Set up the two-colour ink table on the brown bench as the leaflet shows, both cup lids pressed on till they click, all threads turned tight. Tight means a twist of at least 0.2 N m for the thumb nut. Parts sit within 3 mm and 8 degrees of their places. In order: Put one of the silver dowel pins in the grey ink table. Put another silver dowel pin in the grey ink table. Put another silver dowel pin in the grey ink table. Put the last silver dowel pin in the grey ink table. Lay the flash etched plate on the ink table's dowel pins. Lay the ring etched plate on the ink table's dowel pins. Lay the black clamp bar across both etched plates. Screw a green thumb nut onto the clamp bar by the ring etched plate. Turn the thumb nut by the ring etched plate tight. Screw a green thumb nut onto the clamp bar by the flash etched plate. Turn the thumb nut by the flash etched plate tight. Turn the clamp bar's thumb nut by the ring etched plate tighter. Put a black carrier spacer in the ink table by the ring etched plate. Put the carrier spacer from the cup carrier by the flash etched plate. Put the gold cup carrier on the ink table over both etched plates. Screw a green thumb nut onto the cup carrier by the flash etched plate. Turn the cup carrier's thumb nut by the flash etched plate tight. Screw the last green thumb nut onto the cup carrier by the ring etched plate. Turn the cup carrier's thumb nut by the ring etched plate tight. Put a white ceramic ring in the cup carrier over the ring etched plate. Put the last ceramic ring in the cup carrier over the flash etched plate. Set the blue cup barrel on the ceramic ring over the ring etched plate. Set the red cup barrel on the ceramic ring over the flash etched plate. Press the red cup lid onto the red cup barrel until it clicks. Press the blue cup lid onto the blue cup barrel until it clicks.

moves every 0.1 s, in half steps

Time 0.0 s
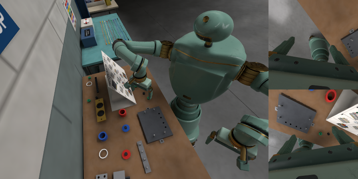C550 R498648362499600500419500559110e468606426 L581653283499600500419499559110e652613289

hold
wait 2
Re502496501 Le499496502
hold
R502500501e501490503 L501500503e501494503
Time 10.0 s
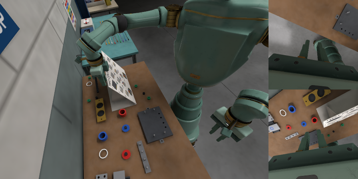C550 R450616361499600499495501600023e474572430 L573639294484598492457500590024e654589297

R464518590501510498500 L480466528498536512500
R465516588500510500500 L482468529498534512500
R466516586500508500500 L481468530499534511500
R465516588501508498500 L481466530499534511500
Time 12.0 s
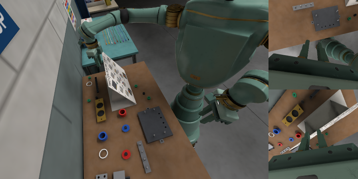C550 R433625412500600499517501598023e477577467 L558624306465593506517500599024e648589291

R501500498 B515520450
B519523440
B521526433
B523529427
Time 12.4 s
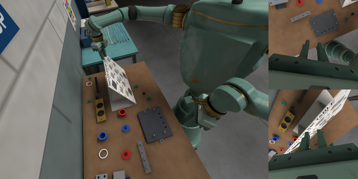C550 R438625431499600499536501593023e491577476 L541624303467593513536500593024e628589273

B524529426
B524529425
B524529425
B523528427
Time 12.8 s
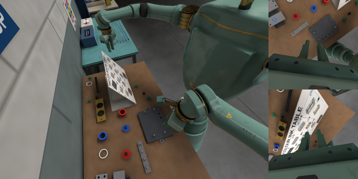C550 R449625451499600500556501583023e511577484 L520624304471593520556500583024e598589255

B521526433
B519524439
B516520448
B512516460
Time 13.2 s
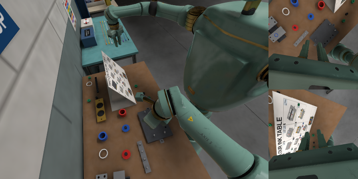C550 R459625464499600500568501573023e528577487 L506625308474593525568500573024e571589246

B509512471
B506507482
B502504492
B500505491
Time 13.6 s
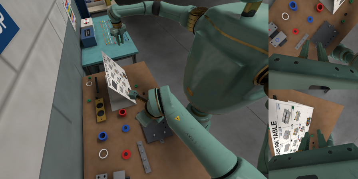C550 R464625469499600500573501569023e534577487 L501625310476594526573500569024e562589244

B499509481
B499516470
B499522458
B499527448
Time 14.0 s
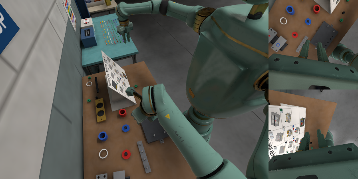C550 R478625476499600500580501560023e547577486 L497624314479593528580500560024e553589242

B499531440
B499534432
B499537427
B500539425
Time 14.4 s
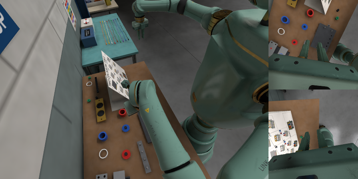C550 R507625484499600500591501542023e575577481 L492624322485593532591500542024e532589240

B500539424
B499539425
B499537429
B500534434
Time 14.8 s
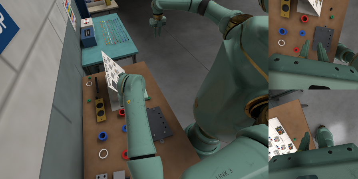C550 R538625486499600500598501521023e605577467 L488624331493593535598500521024e509589242

B500529442
B499525451
B499520463
B499513474
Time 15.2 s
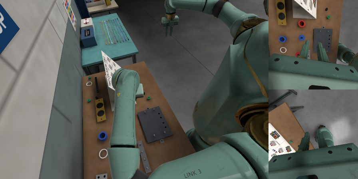C550 R556625484499600500600501509023e622577455 L486624336497593535600500509024e493589247

B499507486
hold
hold
hold
